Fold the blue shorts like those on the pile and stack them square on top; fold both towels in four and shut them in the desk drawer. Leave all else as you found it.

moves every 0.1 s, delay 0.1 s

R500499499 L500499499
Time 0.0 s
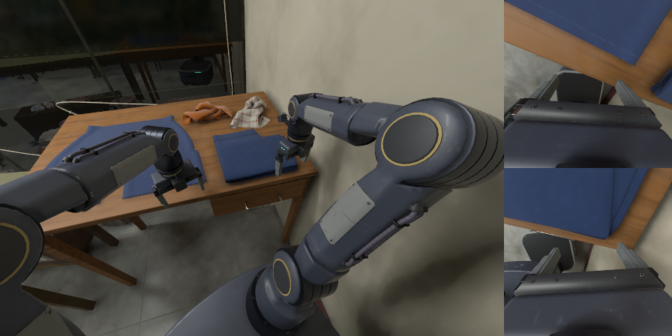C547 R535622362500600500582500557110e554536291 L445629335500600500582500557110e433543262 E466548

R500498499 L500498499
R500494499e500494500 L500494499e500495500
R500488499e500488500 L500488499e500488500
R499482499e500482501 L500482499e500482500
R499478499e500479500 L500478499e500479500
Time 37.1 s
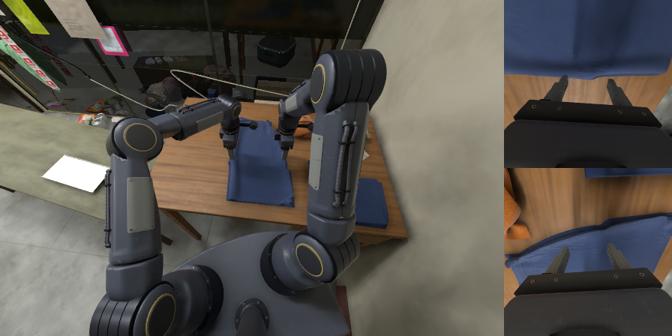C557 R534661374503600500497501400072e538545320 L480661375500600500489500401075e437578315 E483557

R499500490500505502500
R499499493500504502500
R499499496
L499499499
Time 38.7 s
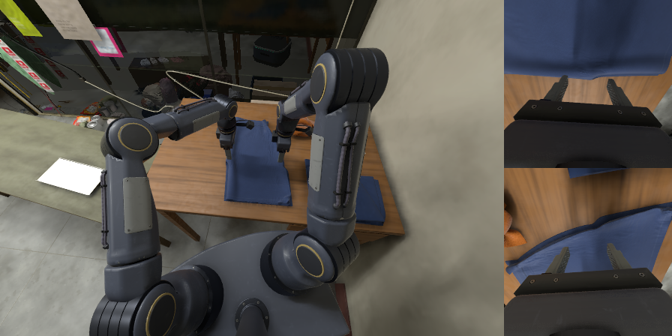C557 R530661372500600500491500400072e537544319 L476661375500600500491500400075e434577314 E483557

R487499502500497500500 L487500497500497500500 B499499488
R487499502500497500500 L486500497500497500500 B499499487
R485499503500497500500 L484499497500497500500 B499499486
R483499503501497500500 L483499498501497500500 B498499485
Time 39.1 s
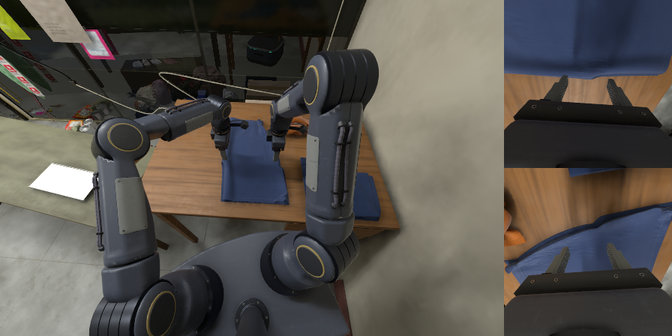C557 R525661373500600500495500400072e535545320 L471661375500600500495500400075e430576313 E483557

R482499503501497500500 L482499497500497500500 B498499483
R481499502500496500500 L481499496500497500500 B498499482
R480500503500496500500 L480499496500496500500 B498498482
R480500504500496500500 L479500495500496500500 B498498481
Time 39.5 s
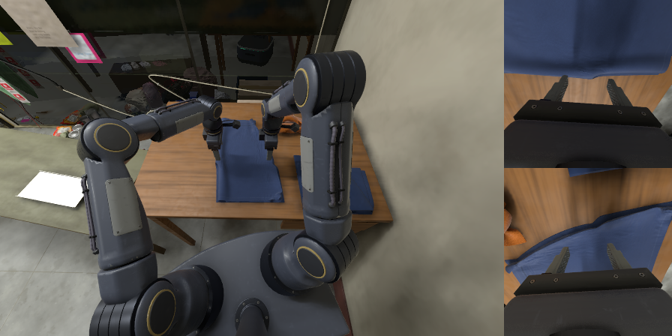C557 R517661375500600500500500400072e531547321 L463661374500600500500500400075e425575311 E483557

R479499503500496500500 L480499495500496500500 B498499480
R477498503500496500500 L478499495500496500500 B497499479
R476499502500496500500 L477499494500496500500 B497498478
R476500501500495500500 L476499493500495500500 B498498477
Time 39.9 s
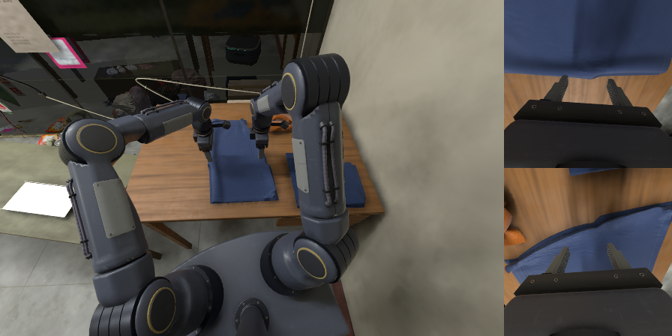C557 R508661376500600500506500400072e526549322 L454661372500600500506500400075e419573308 E483557

R476499502501495500500 L478499493500495500500 B498498478
R475499502501495500500 L476499493500495500500 B497498477
R474499500500495500500 L475499491500495500500 B497498476
R475499500500496500500 L476499491500496500500 B497498476
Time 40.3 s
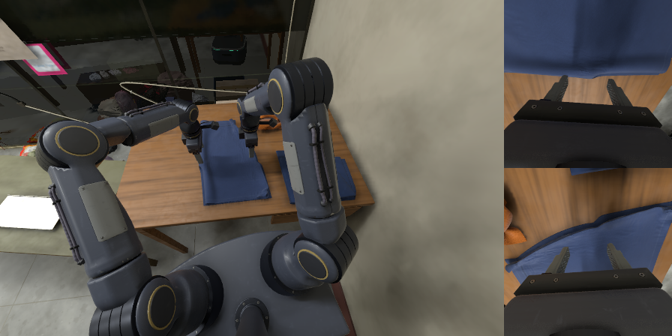C557 R497661377500600500514500401072e520551322 L444661369500600500513500401075e414571304 E483557

R474500500500496500500 L475500491500495500500 B497498475
R474500499500495501500 L476499490500495500500 B498499475
R473499499500494501500 L475499490500495500500 B498499475
R474499499500495500500 L476500490500495500500e486499490 B497498476
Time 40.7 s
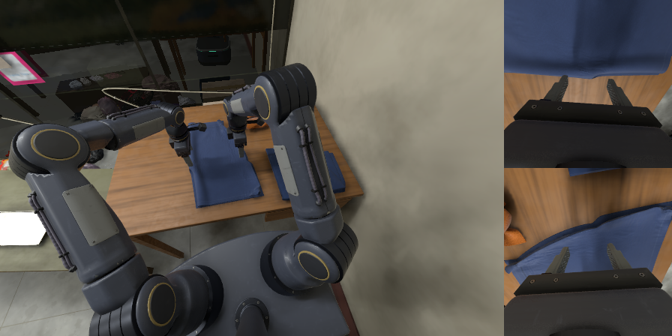C557 R485661378500600500520500402072e514554323 L433661366500600500521500402075e408568299 E483557

R474499498500495500500 L477499489500495500500e486499489 B497498475
R474499497501495500500 L477498488500495500500e487498488 B497498475
R474500497500495500500 L476499488500495501500 B497498475
R473499497500495500500 L476500487500495501500 B497498475
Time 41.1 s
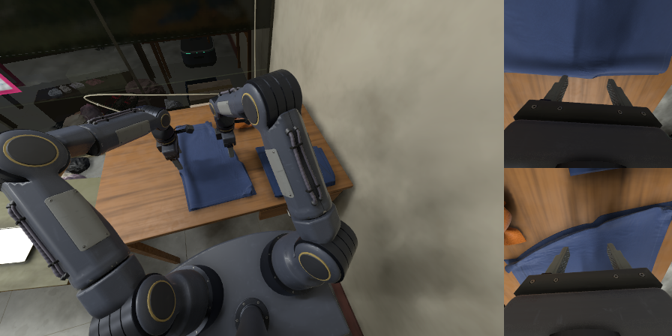C557 R474661377500600500528500404072e509557323 L423661361500600500528500404075e402567294 E483557

R476499496500495500500 L479499488500495500500 B498498476
R476500496500495501500 L479499488500495500500 B498498477
R476499496500496501500 L479499488500496500500 B497498478
R477499495500496500500 L481499487500496500500 B497498478
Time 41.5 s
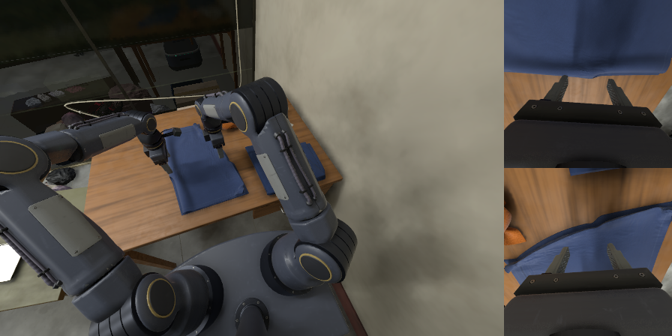C557 R463661376500600500535500406072e503561323 L413661356500600500535500406075e398565288 E483557

R477499494501495500500 L480499486500496500500 B498498478
R480500495501496500500 L482500488500496500500 B498499479
R479499495500496500500 L482499488500496500500 B498499479
R480499494500496500500 L484499487500496500500 B498499480
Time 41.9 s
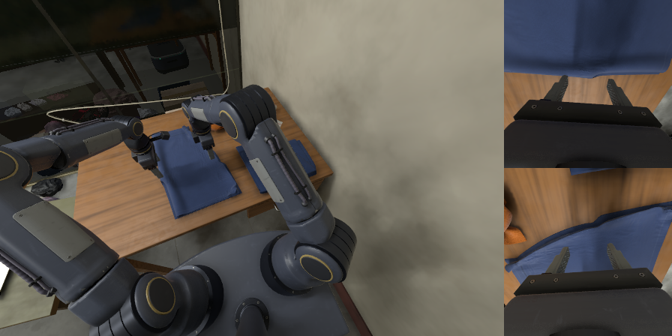C557 R453661374500600500541500409072e498564321 L404661351500600500541500409075e395563283 E483557

R482499494500496501500 L485499488500496500500 B498498482
R483500494500497501500 L486499489500496500500 B498498482
R484499494500497500500 L487499489500497501500 B498499483
R485499495500497500500 L488499490500497501500 B498499484
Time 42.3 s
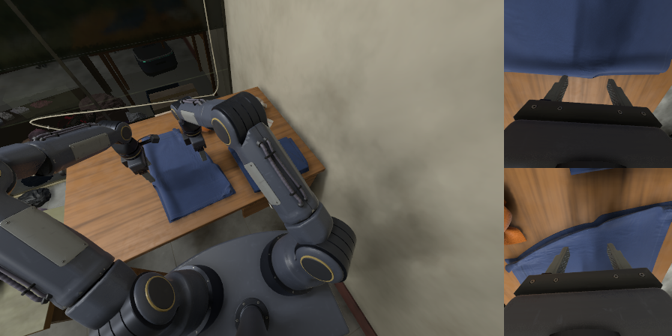C557 R444661372500600500546500411072e494567321 L397661346500600500546500411075e393561279 E483557

R486499495500497500500 L489499490500497500500 B498499486
R488500495500497500500 L490499491500497500500 B498499487
R489499495500497500500 L490499491500498500500 B499499488
R490499495 L492499492500498500500 B499499489
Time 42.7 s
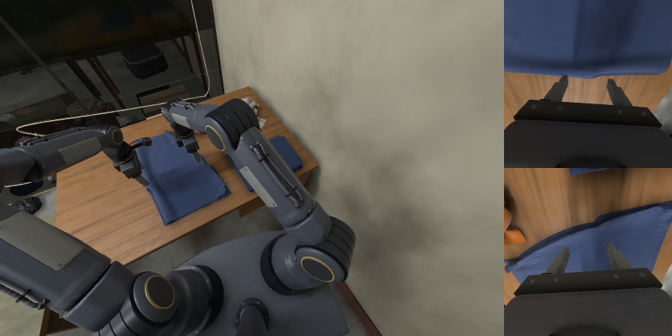C557 R438661370500600500550500413072e490570320 L392661342500600500550500413075e391560275 E483557

R491499496500498501500 L494499493500498500500 B499499490
R493499497 L495499494500498500500 B499499492
R495499497500499500500 L496499495 B499500493
R496500497500499500500 L497499496500499500500 B499500494
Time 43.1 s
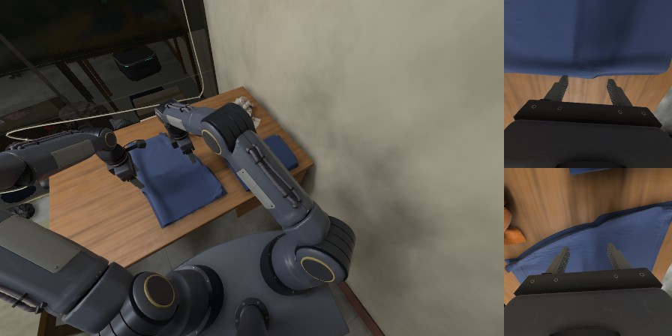C557 R434661368500600500552500415072e488572319 L388661339500600500552500415075e390559273 E483557

R497499498 L497499496 B500500496
R499499499 L499499497 B500500498
R500499499 L500499499
hold
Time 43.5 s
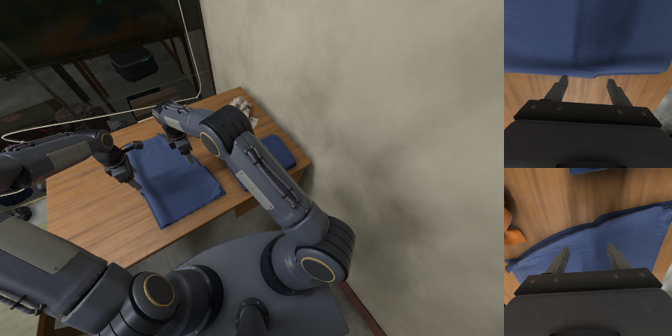C557 R432661368500600500553500415072e487574319 L387661338500600500553500415075e390559272 E483557

R501499499
hold
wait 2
R501502499 L501501500
R501505499500500500503 L502505501
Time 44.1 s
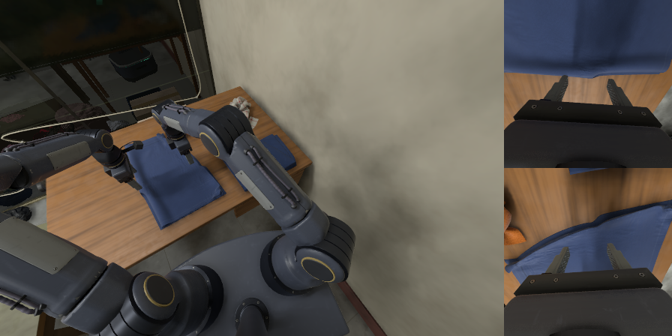C557 R432661367500600500553500415072e487574319 L387661338500600500553500415075e390559272 E483557

R501509500 L502509502
R501512500500500500504 L502512502
R500515500 L502515502
R500517500500500500504 L503517503500500500503
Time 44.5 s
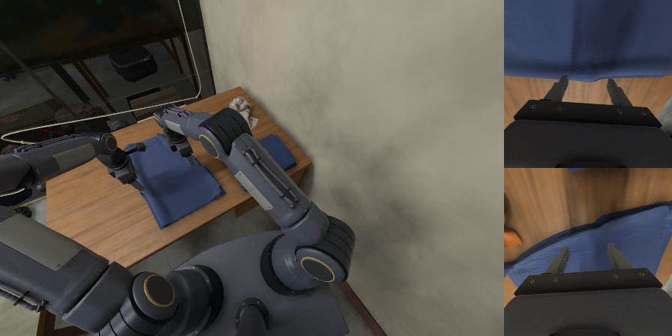C557 R432666367500600500553500415076e486576320 L387666339500600500553500415075e389561274 E483557

R500517500 L503517503
R501516500 L502516502
R501514499 L502514502
R501512499 L502512501
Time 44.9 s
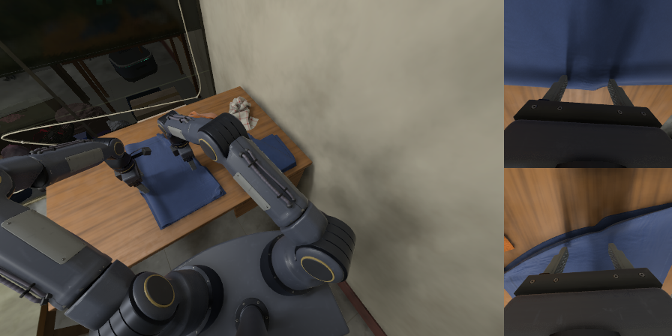C557 R431673368500600500553499415077e485580321 L388673340501600500553500415078e388566278 E483557

R501510499 L501510500
R501508500 L501508500500500501497
R501507500 L501507499
R501506499 L501506500
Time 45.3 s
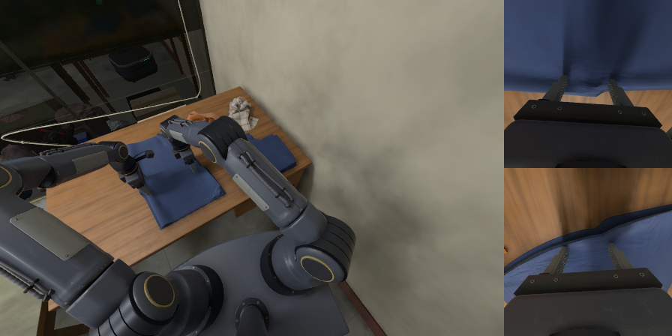C557 R431678368500600500553499415077e484583322 L388678341500600500553500415078e388568280 E483557

R501505499 L501504500500500500509
L501502500
R501501500 L501501499
hold
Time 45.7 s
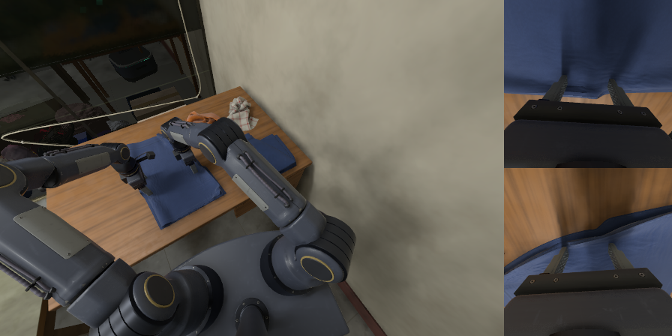C557 R431680368500600500553500415077e483584322 L388680341500600500553500415078e388570281 E483557

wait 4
R501502499 L501501499
R501503499501500501497 L501502499500500500497
L501502499500500500509
R501502500500500500500
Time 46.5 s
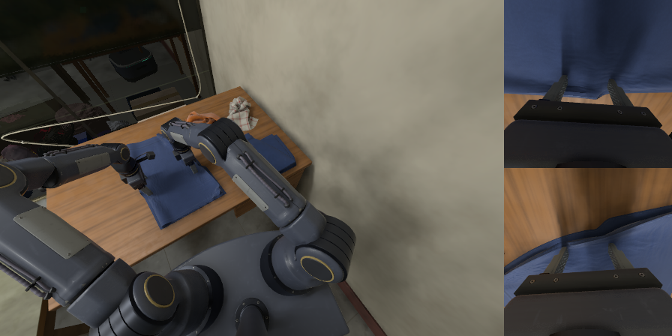C557 R431680368500600500553500415077e483584322 L388680341500600500553500415077e387570281 E483557

R501502500500500500496
R502502499500500500500
R502502499500500500503
R502502499500500500497 L501502499500500500494
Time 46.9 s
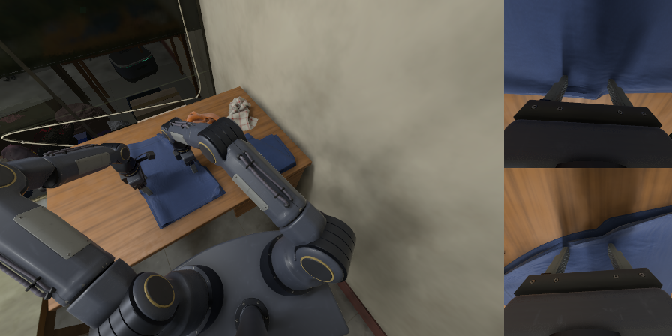C557 R431680368500600500553500415073e483584322 L388680341500600500553500415076e387570281 E483557

hold
hold
R501502499500500500507 L501502499500500500490
hold
L502502499500500500509
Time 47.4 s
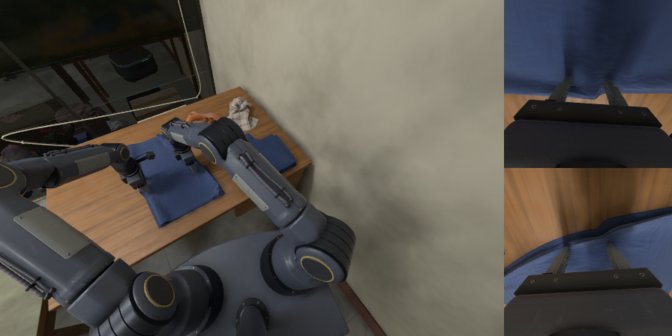C557 R431680368500600500553500415071e483584322 L388680341500600500553500415063e387570281 E483557

hold
hold
hold
hold
R502502499500500500492 L501502498499500500490
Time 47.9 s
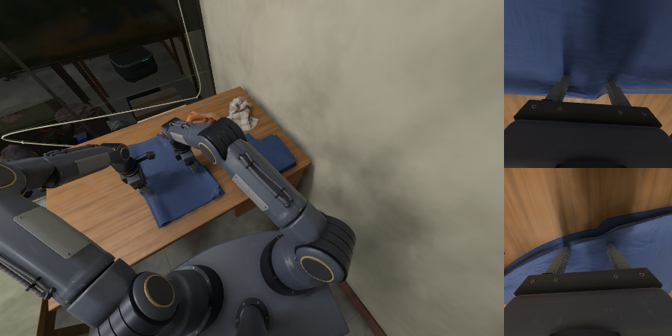C557 R431680368500600500553500415071e483584322 L388680341500600500553500415072e387570281 E483557

L501502498499500500490
R501502499500500500492 L501502499500500500490
hold
R502502499500500500490 L502502498500500500503
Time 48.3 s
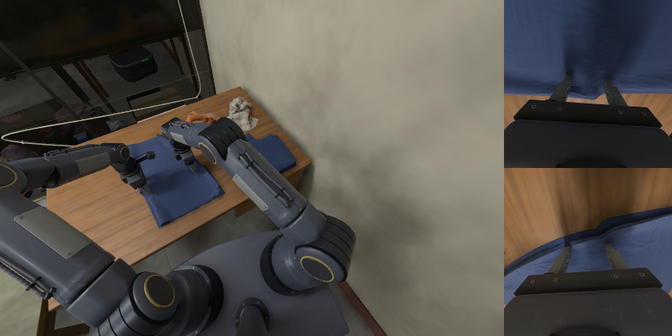C557 R431680368500600500553500415064e483584322 L388680341500600500553500415062e387570282 E483557

hold
R502502499500500500509
hold
hold
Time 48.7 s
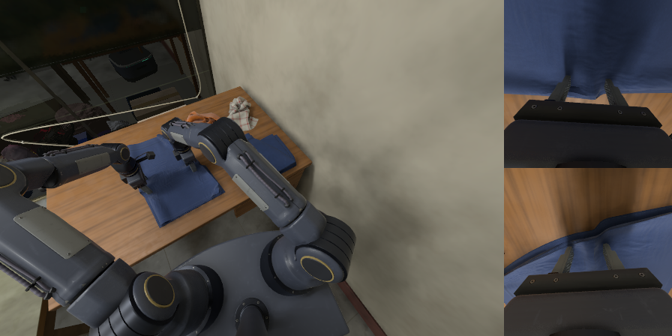C557 R431680368500600500553500415057e483584322 L388680341500600500553500415065e387570281 E483557

hold
hold
hold
R501502500500500500490 L501502499500500500490
R501502500500500500490 L501502499500500500490
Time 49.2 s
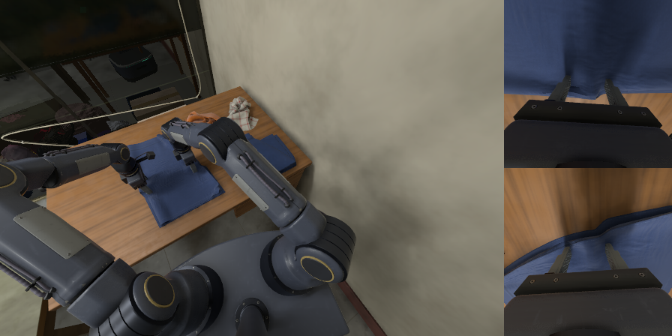C557 R431680368500600500553500415066e483584322 L388680341500600500553500415065e387570281 E483557

R502502499500500500490 L501502499499500500490
hold
L502502498500500500500
L502502498
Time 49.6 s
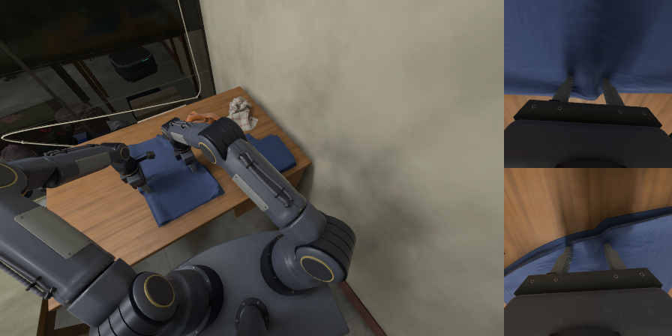C557 R431680368500600500553500415056e483584322 L388680341500600500553500415056e387570282 E483557

hold
hold
R501502499500500500490 L501502498500500500490
R501502499500500500490 L501502498500500500490
R501502499500500500490 L502502498499500500490
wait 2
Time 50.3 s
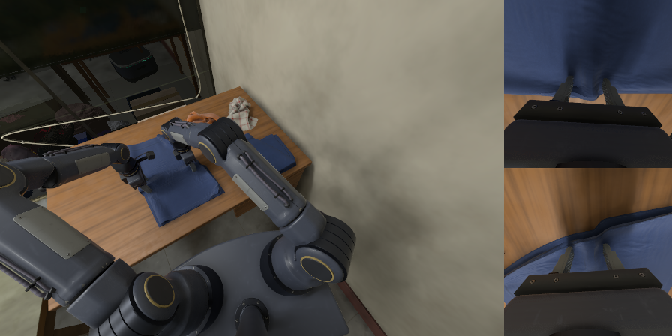C557 R431680368500600500553500415056e483584322 L388680341500600500553500415056e387570281 E483557

L501502499
R502502499500500500490 L501502499500500500490
R502502499500500500490 L501502499500500500490
L501502498500500500490
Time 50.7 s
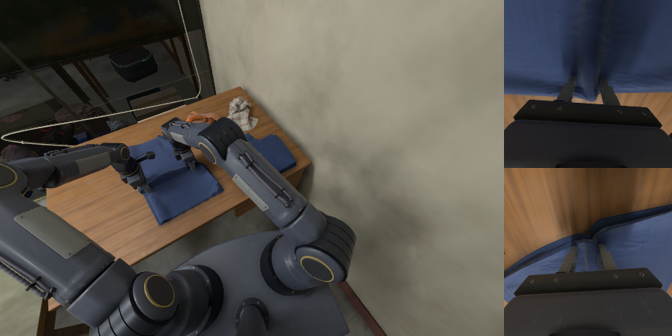C557 R431680368500600500553500415037e483584322 L388680341500600500553500415046e388570282 E483557

hold
hold
L501502499
R502502499500500500490 L501502499500500500490
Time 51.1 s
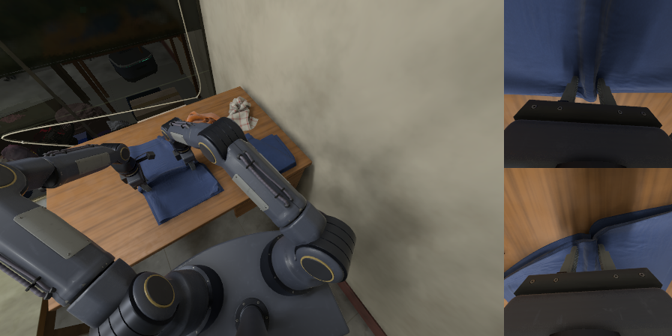C557 R431680368499600500553501415037e483584322 L388680341500600500553500415037e387570281 E483557

R502502499500500500490 L501502499500500500490
hold
hold
R502503499500500499490 L501502498500500500490
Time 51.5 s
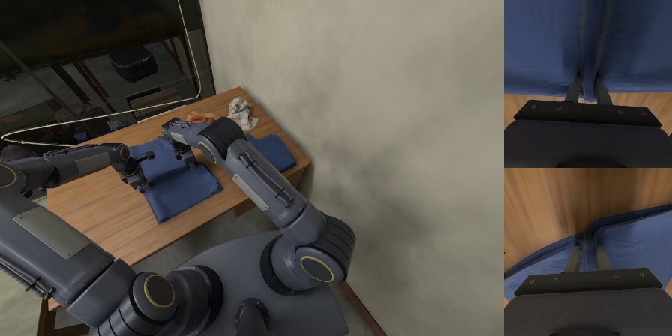C557 R431680368499600500553501415028e483584322 L388680341500600500553500415028e387570281 E483557

R502503499500500499490 L501502498500500500490
R501502499500500500490 L501502499
hold
R502503499
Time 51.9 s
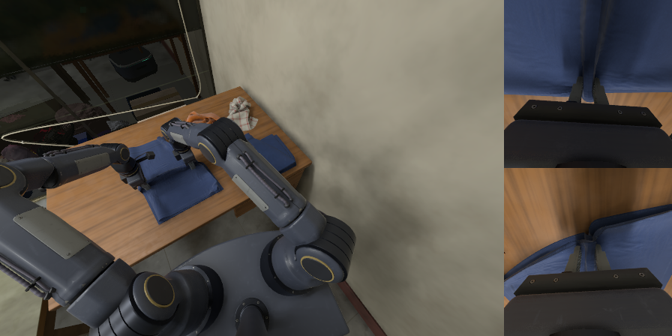C557 R431680368500600501553501415020e483584322 L388680341500600501553500415019e387570281 E483557

hold
R502503499499500500491 L501502499499500500491
R502503499499500499491 L501502499499500500491
R502503499500500499491
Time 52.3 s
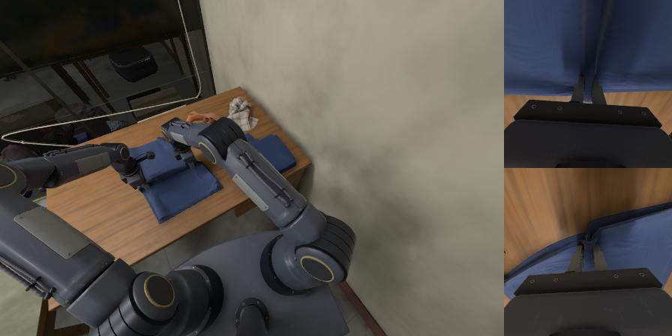C557 R431680368499600500553501415019e483584322 L388680341500600500553500415013e387570282 E483557

R502503499500500500500
hold
L501502499500500500509
R503503498499500499494 L501502499500500500490
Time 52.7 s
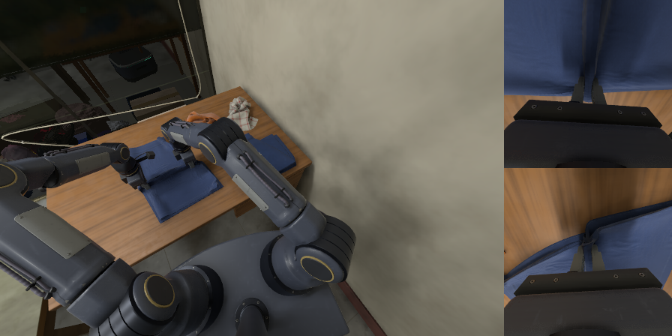C557 R430680368499600501553501415013e483584322 L388680341500600500553500415013e387570282 E483557

hold
hold
hold
R502503499500500500495 L501502499500500500494
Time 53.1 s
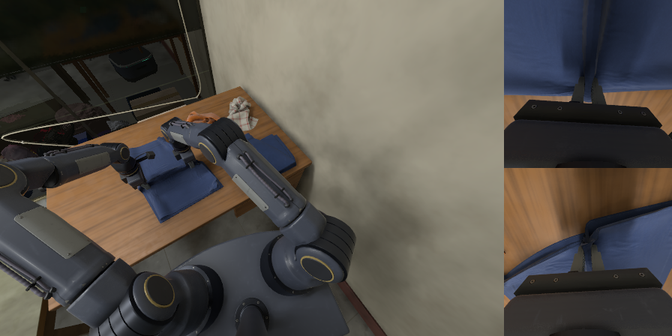C557 R431680368500600500553500415011e483584322 L388680341500600500553500415011e387570282 E483557

hold
L501502499500500500494
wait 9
R502500498 L501500499
R502497498 L501496499501500501500
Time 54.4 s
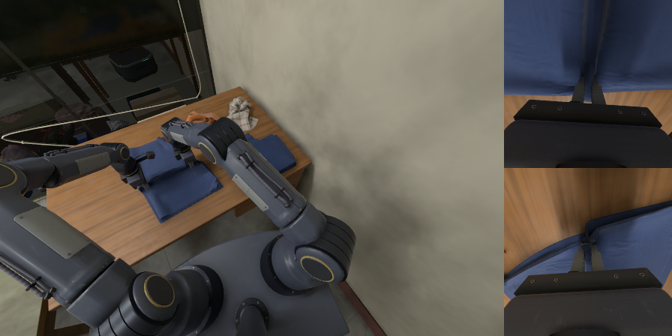C557 R431679368499600501553501416011e483584322 L388680341500600500554500416011e387570282 E483557

R502491499500500500500 L501489499
R502483499501500501500 L501483499501500501500
R502477499502500501500 L501478499501500501500
R501475499502500501500 L501475499502500501500
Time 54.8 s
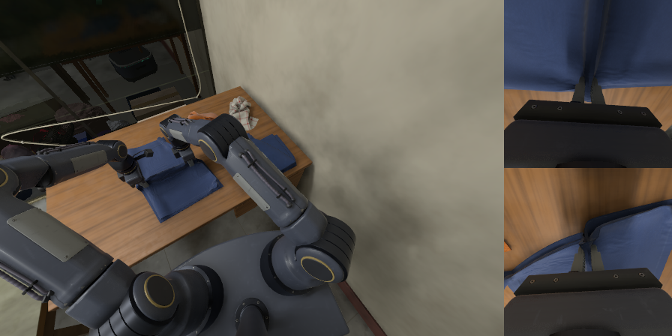C557 R431675368499600501553502415011e484581321 L388675341499600501554502416010e389567279 E483557

R501473500502500501500 L501473499502501501500
R502472500502500501500 L501472499502500502500
R502473499502500501500 L501473499502500502500
R501474499502500502500 L501474499502500501500
